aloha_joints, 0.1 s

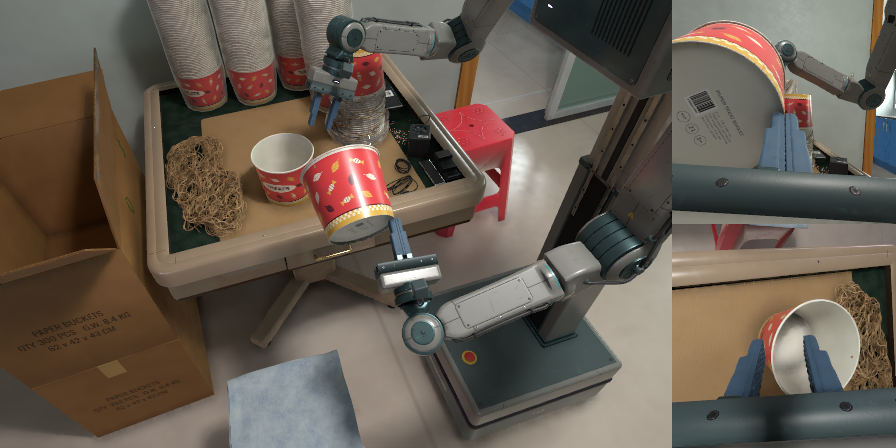R joints 0 30 114 41 -82 -76, 518 -336 240, 43 24 -87, 90 -7 42, 34. L joints 8 -1 68 110 -101 -103, 474 43 241, -11 -92 38, -99 10 -3, 0. Torso joints 931. Camera 716 577 888, -16 -66 -74, -96 29 -6
[0.145, -0.009, 1.184, 1.922, -1.763, -1.793, 0.00, -0.008, 0.531, 1.983, 0.709, -1.423, -1.323, 0.31, 0.931]

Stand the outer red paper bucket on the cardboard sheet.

[0.145, -0.009, 1.184, 1.922, -1.763, -1.793, 0.00, 0.005, 0.553, 1.989, 0.938, -1.441, -1.274, 0.31, 0.931]
